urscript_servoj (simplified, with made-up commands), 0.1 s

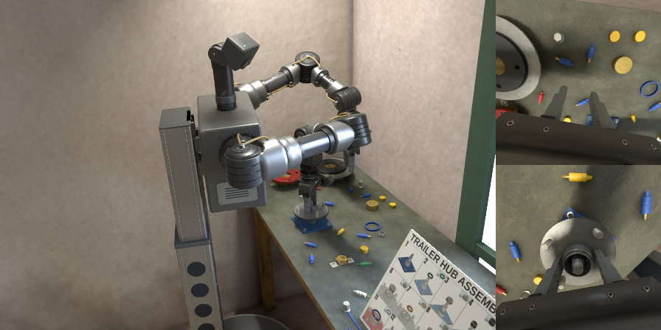R joints 92 -19 -109 103 -70 -3 65, 325 91 73, 0 0 -100, -56 -83 0, 56. L joints 106 30 -119 104 -66 8 -14, 519 240 142, 0 0 -100, 6 -100 0, 39. Torso joints 744. Base. Camera -2 -1384 971, 7 90 -43, 99 -11 -9
right: servoj([1.5976, -0.3338, -1.9088, 1.7924, -1.2244, -0.0486, 1.1389])
right: rq_move(126)
left: servoj([1.8415, 0.5203, -2.0819, 1.8172, -1.1560, 0.1388, -0.2465])
left: rq_move(165)
set_torso([0.744])
set_base([0.000, 0.000, 0.0000])

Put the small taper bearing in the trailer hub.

right: servoj([1.6005, -0.3345, -1.9051, 1.7970, -1.2267, -0.0470, 1.1438])
left: servoj([1.8404, 0.5202, -2.0822, 1.8172, -1.1553, 0.1376, -0.2463])
set_base([0.000, 0.000, -0.0001])
